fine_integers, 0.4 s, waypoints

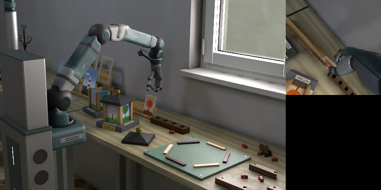R 590 37 154, -60 -8 -80, 79 10 -61, 9, tips 16 45 122, 23 67 97, 5 70 104. Base. Camera -761 -1630 710, 60 76 -26, 79 -62 1
59018,3718,15361,-17382,-19781,6661,858,1648,4501,12230,2250,6721,9748,479,6996,10377,0,0,0

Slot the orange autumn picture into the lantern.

59540,3149,14031,-17305,-19907,6679,853,1638,4492,12230,2250,6715,9753,479,6990,10383,-2,1,4
